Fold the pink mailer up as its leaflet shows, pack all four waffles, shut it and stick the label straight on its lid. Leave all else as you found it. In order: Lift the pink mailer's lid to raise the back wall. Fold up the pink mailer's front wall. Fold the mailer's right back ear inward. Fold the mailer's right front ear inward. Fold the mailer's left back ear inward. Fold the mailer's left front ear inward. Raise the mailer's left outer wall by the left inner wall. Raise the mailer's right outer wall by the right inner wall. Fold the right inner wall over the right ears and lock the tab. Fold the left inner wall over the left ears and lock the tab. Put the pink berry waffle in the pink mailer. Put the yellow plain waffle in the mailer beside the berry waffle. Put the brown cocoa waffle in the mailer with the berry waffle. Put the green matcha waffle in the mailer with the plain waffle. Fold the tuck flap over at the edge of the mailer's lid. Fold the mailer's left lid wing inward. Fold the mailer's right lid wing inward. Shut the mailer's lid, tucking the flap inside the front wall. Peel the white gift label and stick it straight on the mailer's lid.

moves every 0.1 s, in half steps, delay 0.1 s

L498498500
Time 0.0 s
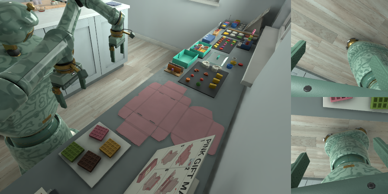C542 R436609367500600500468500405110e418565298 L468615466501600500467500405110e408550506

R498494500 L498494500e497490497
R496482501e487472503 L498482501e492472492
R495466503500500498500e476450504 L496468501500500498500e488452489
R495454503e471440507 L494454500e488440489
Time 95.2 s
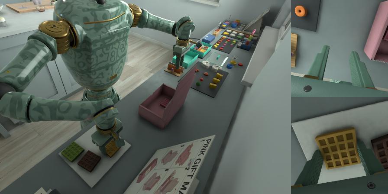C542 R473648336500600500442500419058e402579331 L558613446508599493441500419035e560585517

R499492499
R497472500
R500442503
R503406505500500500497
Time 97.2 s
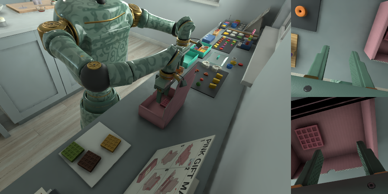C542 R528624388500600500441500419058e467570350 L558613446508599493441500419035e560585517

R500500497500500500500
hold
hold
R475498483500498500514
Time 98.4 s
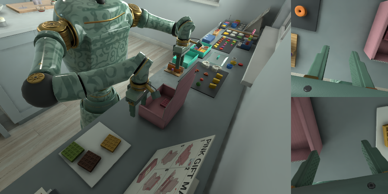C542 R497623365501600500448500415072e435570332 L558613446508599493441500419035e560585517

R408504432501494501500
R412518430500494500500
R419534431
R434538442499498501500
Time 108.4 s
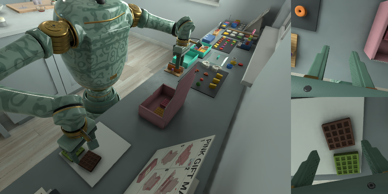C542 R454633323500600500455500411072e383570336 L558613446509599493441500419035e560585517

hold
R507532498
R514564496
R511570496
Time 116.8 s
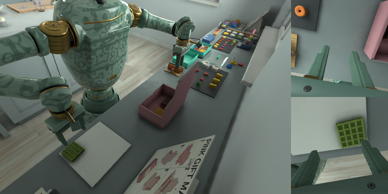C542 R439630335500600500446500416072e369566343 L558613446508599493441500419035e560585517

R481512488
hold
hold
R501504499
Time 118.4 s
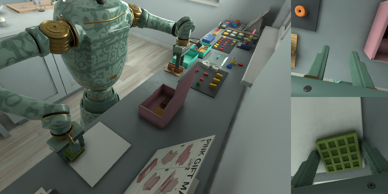C542 R438649331500600500446500416072e371568342 L558613446508599493441500419035e560585517

R499502501
hold
R499502501500500500500
hold
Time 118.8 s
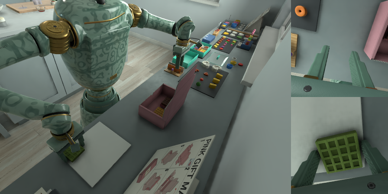C542 R438649331500600500446500416072e371568342 L558613446508599493441500419035e560585517

hold
R499502501500500500486
hold
hold
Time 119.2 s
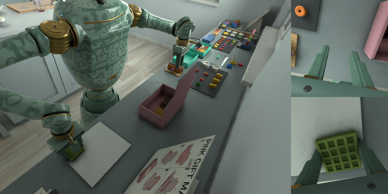C542 R437650331500600499446499416059e371568342 L558613446508599493441500419035e560585517

R500500500501500499497
hold
hold
R500502500500500500500
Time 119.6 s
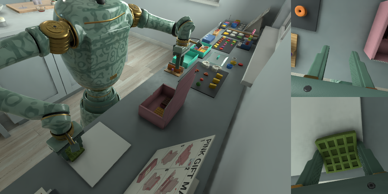C542 R437650331500600500446500416056e371568342 L558613446508599493441500419035e560585517

hold
R499490501
R499472501
R501440501
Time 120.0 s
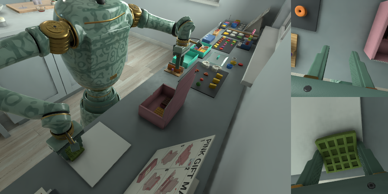C542 R437649331500600500446500416056e371568342 L558613446508599493441500419035e560585517

R503406503
R521398513
R549414530503502500500
R578440545
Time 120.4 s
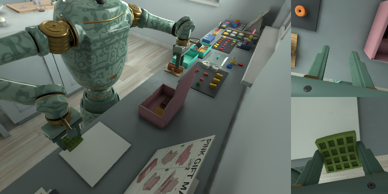C542 R440630333500600499446500416056e369565344 L558613446509599493441500419035e560585517

R595470552501502501500e589522451
R604486557501504501500e610518451
R606490559
R606490559500504500500
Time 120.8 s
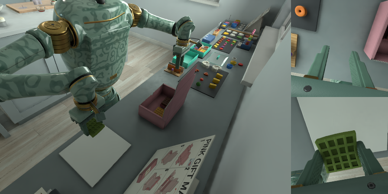C542 R458624342500600500444500417056e386569334 L558613446509599493441500419035e560585517

R604490557
R604490557501504499500
R603492559
R603494562500502500500
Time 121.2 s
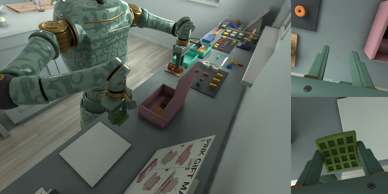C542 R483622355500600500442500419056e413571330 L558613446509599493441500419035e560585517

R600498562500502500500
R598502565
R595508568
R595510571
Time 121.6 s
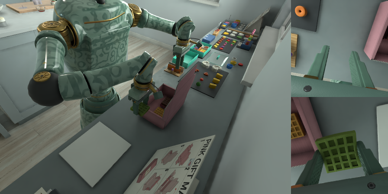C542 R502622367499600500441499419056e439570334 L558613446509599493441500419035e560585517

R594510572
R588510567500502497500
R576510559e574514555
R553506539
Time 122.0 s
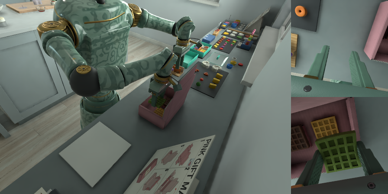C542 R524625383499600499440499420056e461570345 L558613446509599493441500419035e560585517

R525504517
R506500502
hold
hold
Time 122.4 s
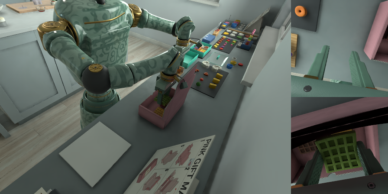C542 R529626387500600499440499420056e467572350 L558613446509599493441500419035e560585517

hold
R503538497
R504576496
R503592497
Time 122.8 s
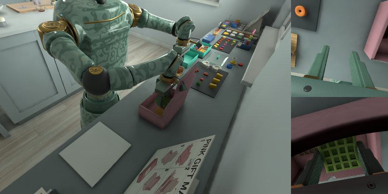C542 R529631387500600500440500420056e467574350 L558613446509599493441500419035e560585517

R501582499
R500556500
R499530499
R499512499
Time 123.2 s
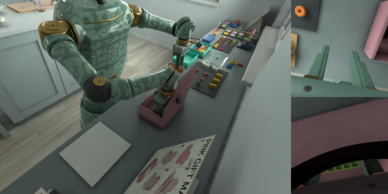C542 R530646386500600500440500420056e467585352 L558613446508599493441500419035e560585517

hold
hold
hold
hold
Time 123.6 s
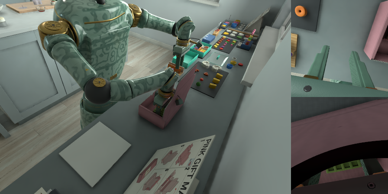C542 R530647386500600500440500420056e466586353 L558613446508599493441500419035e560585517

hold
R500496500
hold
hold
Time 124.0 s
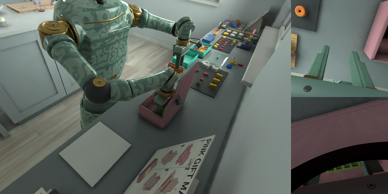C542 R530647386500600500440500420056e466585353 L558613446508599493441500419035e560585517

hold
R499500501500500500516 L500492497497512500500
R499494501 L502482494493526499500e499494507
R499472501 L505476491489538501500
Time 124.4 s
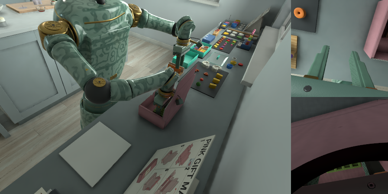C542 R530647386500600500440500420071e466585353 L558612445508599492436498423035e560585517

R499444501 L508470488486546501500
R494418500501496499500 L506470487484552500500
R493402496503490497500e493450481 L506468487484552500500
R481406488504474493500 L506468487486550501500
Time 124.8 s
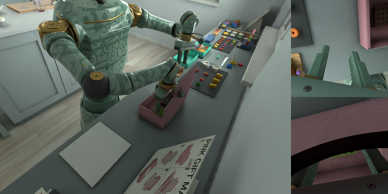C542 R529633386501600500442501418072e466579351 L560606443503598480414492450035e560586518

R471416482506458487500 L506470487484550500500e500506494
R465428477508448485500 L508470485484550500500
R463438475508446485500 L509470484484550500500
R463442475507446483500 L513474479482550500500e500502484
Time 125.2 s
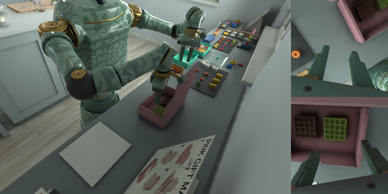C542 R524618383508600505465508407072e458572343 L561600440494596471402488481035e560588517

R464444474507446483500 L517478475479548500500
R464444474507446483500 L522484469474546499500
R467446474507446483500 L529492459472546499500
R477448472507446483500e465512485 L538498448469542499500e493528448
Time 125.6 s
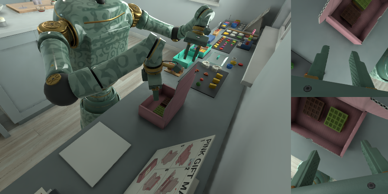C542 R516604376518597518511516402072e446573337 L566595434480589460403489524035e559590512

R491452468506448478500 L539508441467538501500
R506458463506450476500 L527530433470532500500
R519462458505452473500 L508548430476526500500
R527466454505454470500 L492554442486514498500
